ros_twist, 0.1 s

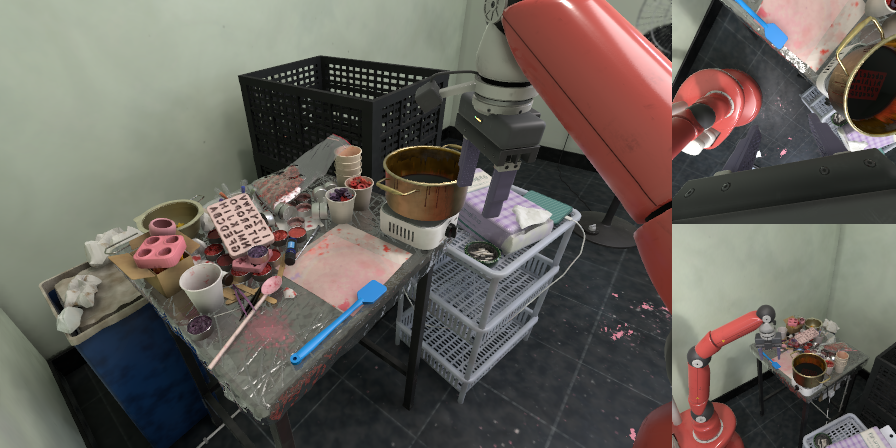R 369 -187 193, 5 -4 -100, 79 -61 7, 66. Camera 218 248 445, 57 -59 -57, -74 -67 -5

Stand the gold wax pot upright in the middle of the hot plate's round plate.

finished: true
